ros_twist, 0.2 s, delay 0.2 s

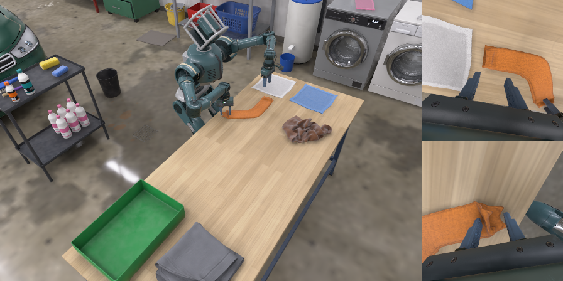R 289 -139 21, 2 1 -100, -84 -54 -3, 46. L 437 146 150, 0 0 -100, -2 -100 0, 50. Base. Camera 1217 -1493 1350, -45 57 -69, 81 58 -4

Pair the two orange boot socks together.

right_twist: {linear: {x: 0.000, y: 0.000, z: -0.012}, angular: {x: 0.00, y: 0.00, z: 0.00}}
right_gripper: {position: 0.046}
left_twist: {linear: {x: 0.000, y: 0.000, z: 0.000}, angular: {x: 0.00, y: 0.00, z: 0.00}}
left_gripper: {position: 0.050}
cmd_vel: {linear: {x: 0.000, y: 0.000}, angular: {z: 0.00}}
